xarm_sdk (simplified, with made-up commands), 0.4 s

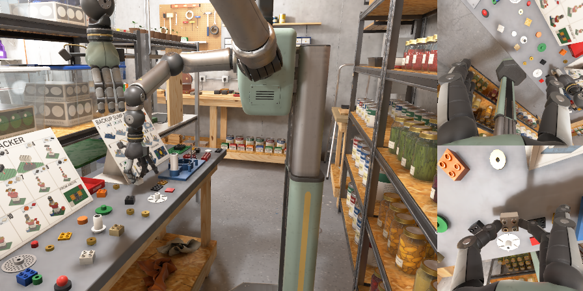R 516 32 62, 1 0 -100, -38 -92 0, 25, tips 0 -23 144, 23 86 142, 0 20 146, -23 89 140. L 464 388 397, 0 -1 -100, 54 -84 0, 126, tips 0 76 145, 23 -74 147, 0 -74 147, -23 -74 147. Base. Camera 117 1193 502, 7 -97 -25, -100 -8 1
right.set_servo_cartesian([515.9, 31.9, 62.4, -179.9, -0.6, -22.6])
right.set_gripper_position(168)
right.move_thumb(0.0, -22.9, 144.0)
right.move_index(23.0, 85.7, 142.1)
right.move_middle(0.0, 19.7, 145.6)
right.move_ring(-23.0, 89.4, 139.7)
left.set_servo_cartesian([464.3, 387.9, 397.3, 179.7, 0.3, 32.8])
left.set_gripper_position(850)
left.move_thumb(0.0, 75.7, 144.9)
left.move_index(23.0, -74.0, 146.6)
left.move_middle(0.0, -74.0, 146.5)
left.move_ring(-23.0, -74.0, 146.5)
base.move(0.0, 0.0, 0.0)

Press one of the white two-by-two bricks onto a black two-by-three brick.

right.set_servo_cartesian([503.3, -18.5, 129.9, -179.9, -0.8, -39.2])
right.set_gripper_position(70)
right.move_thumb(0.0, 1.7, 134.0)
right.move_index(23.0, 88.7, 140.1)
right.move_middle(0.0, -16.3, 126.7)
right.move_ring(-23.0, 87.4, 140.7)
left.set_servo_cartesian([464.3, 387.9, 397.3, 179.8, 0.3, 32.8])
base.move(0.0, 0.2, 0.0)
